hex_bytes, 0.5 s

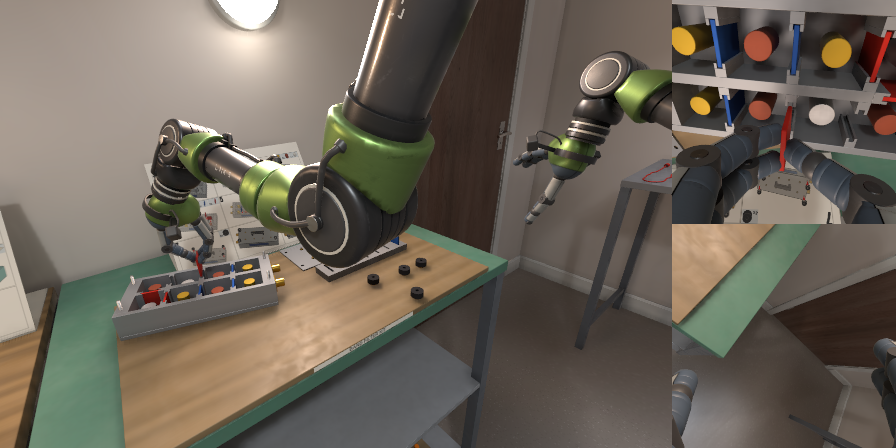R 403 218 673, -20 74 65, 20 -62 76, 126, tips 0 -75 146, 12 74 147, -12 74 147. L -303 292 582, 4 96 29, -96 11 -26, 0, tips 0 8 145, 12 -8 146, -12 -7 147. Base. Camera 404, -2 38 92, 100 6 0

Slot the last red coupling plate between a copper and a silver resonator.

80080080080080080000080080080080080080080080080081C8098658038877F0FFF800800800800800800800800800800800800
